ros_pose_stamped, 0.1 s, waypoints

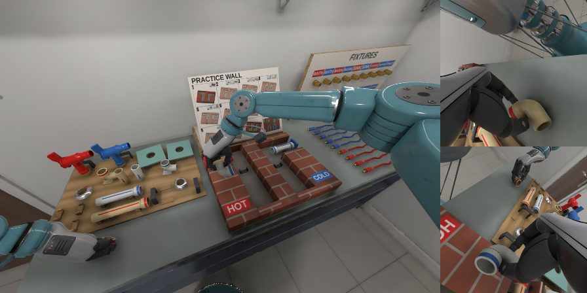R 470 1 124, 4 -14 -99, -28 95 -15, 12, tips 16 28 124, 15 64 126, 7 45 63. L 269 321 31, 34 -3 -94, 19 98 4, 17, tips 15 -24 124, 15 -68 125, 7 -44 64. Base. Head 0 43. Camera 155 0 509, 73 0 -68, 0 -100 0
right_pose: {position: {x: 0.4696, y: 0.0009, z: 0.1242}, orientation: {x: -0.142, y: 0.987, z: -0.074, w: 0.010}}
right_gripper: {position: 0.0116}
right_thumb: {thumb_x: 0.0158, thumb_y: 0.0277, thumb_z: 0.1239}
right_index: {index_x: 0.0154, index_y: 0.0641, index_z: 0.1256}
right_middle: {middle_x: 0.0065, middle_y: 0.0446, middle_z: 0.0630}
left_pose: {position: {x: 0.2690, y: 0.3214, z: 0.0306}, orientation: {x: 0.098, y: 0.980, z: 0.003, w: 0.174}}
left_gripper: {position: 0.0171}
left_thumb: {thumb_x: 0.0149, thumb_y: -0.0242, thumb_z: 0.1243}
left_index: {index_x: 0.0153, index_y: -0.0684, index_z: 0.1253}
left_middle: {middle_x: 0.0068, middle_y: -0.0443, middle_z: 0.0643}
base: {forward: 0.0000, left: 0.0000, turn_left: 0.000}
head: {pan: -0.002, tilt: 0.751}

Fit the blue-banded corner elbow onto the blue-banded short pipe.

right_pose: {position: {x: 0.4693, y: 0.0010, z: 0.1243}, orientation: {x: -0.140, y: 0.988, z: -0.070, w: 0.012}}
right_gripper: {position: 0.0000}
right_thumb: {thumb_x: 0.0171, thumb_y: 0.0378, thumb_z: 0.1212}
right_index: {index_x: 0.0165, index_y: 0.0533, index_z: 0.1222}
left_pose: {position: {x: 0.2688, y: 0.3214, z: 0.0309}, orientation: {x: 0.099, y: 0.981, z: 0.007, w: 0.169}}
left_gripper: {position: 0.0210}
left_thumb: {thumb_x: 0.0149, thumb_y: -0.0222, thumb_z: 0.1243}
left_index: {index_x: 0.0153, index_y: -0.0704, index_z: 0.1253}
left_middle: {middle_x: 0.0068, middle_y: -0.0444, middle_z: 0.0653}
base: {forward: -0.0003, left: 0.0000, turn_left: 0.000}
